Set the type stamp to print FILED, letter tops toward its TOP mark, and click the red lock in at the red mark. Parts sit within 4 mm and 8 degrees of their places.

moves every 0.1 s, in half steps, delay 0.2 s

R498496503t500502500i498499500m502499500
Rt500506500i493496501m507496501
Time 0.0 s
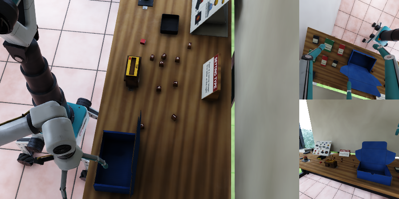C561 R444804350500600500525500597175t500404700i583548700m417548700e354749348

Rt500524505i477487506m523487506
Rt500528506i476486506m524486506
Rt500526504i475486504m525486504
Rt500517500i475486502m525486502
Rt500512499i475486500m525486500
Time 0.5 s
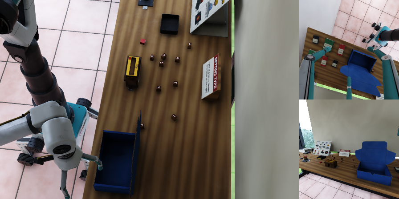C561 R444804350500600500525500597144t500421703i567539704m433539704e354749348

Rt500511498i476486498m524486498
Rt500510498i480488497m520488497
Rt500510497i485491496m515491496
Rt500510497i490494496m510494496
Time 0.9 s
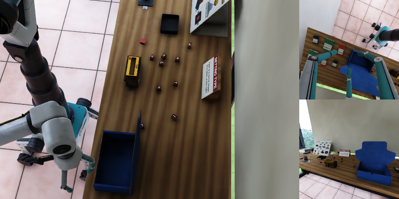C561 R444804350500600500525500597070t500448704i531518706m469518706e354749348

Rt500507497i494496496m506496496
Ri497498498m503498498
hold
hold
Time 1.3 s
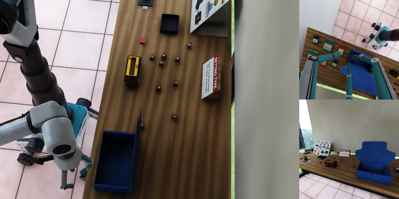C561 R444804350500600500525500597035t500461700i514508700m486508700e354749348

hold
hold
R498496506
hold
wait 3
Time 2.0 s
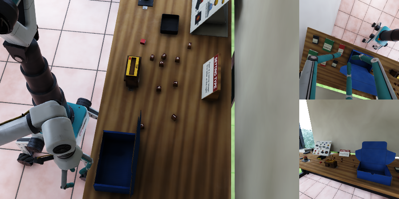C561 R444803350500600500525500597033t500462699i513507700m487507700e354749348

R498496503 B500505500
B499515500
B497527500
B496538500
B496547500
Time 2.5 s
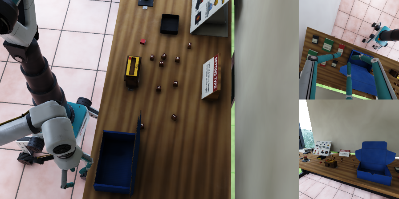C561 R444804351500600501525499597033t500462699i513507700m487507700e354749351

B495555500
B494561500
B494564500
B494566500
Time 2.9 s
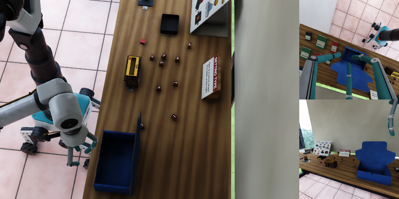C561 R447803372500600500525500597033t500462699i513507700m487507700e358749369

R498500499 B494566500
B494564500
B494559500
B495554500
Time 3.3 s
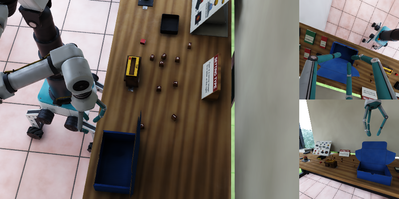C561 R452803400500600500525500597033t500462699i513507700m487507700e363749397

B496546500
B497537500
B497527501
B498516500
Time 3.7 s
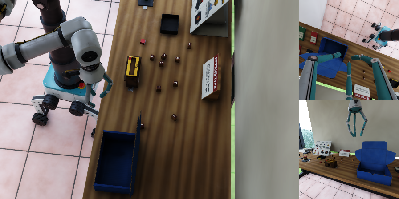C561 R455803422500600500525500597033t500462699i513507700m487507700e366749421

hold
hold
hold
hold
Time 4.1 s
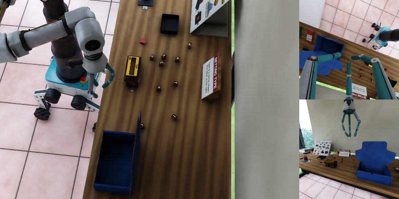C561 R457803432500600500525500597033t500462699i513507700m487507700e366749429

hold
hold
R514504525500512500500 B500500500
R529516541500528500500
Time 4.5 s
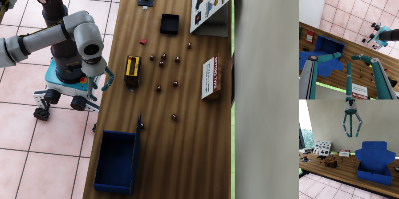C561 R457804429500600500525500597033t500462699i513507700m487507700e367749428

R548532563500546500500
R564540579499560502500
R574546592499568502500
R580550598500574500500
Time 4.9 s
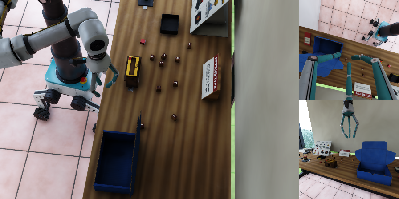C561 R461806435500600500538500593033t500462699i513507700m487507700e371751428

R583552600500578500500
R582552602500578500500
R583552603500578500500
R583554603498578499500e597546526
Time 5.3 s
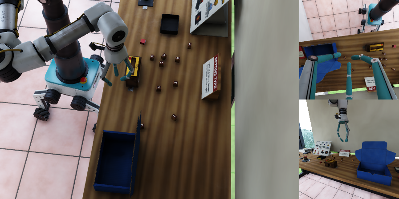C561 R474815451499600500573501569033t500462699i513507700m487507700e388759428

R583554603500578497500
R582552602500578497500
R582552602500578500500
R582554602500578500500
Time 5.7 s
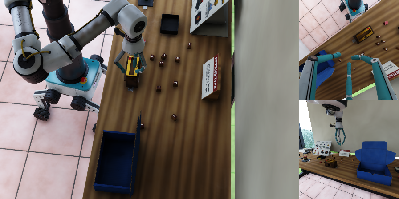C561 R489825468499600500596501529033t500462699i513507700m487507700e407768433

R583554600500578500500
R582554602500578497500
R580554601500578497500
R580554601498578499500
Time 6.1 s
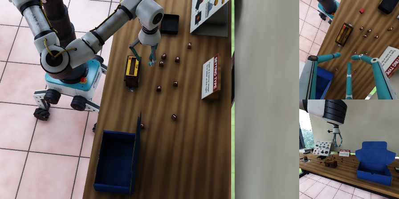C561 R503834485498600501599502483033t500462699i513507700m487507700e425777443

R581554599498578499500
R583556600498576499500e577536591
R582556602500576497500
R580556601500576497500
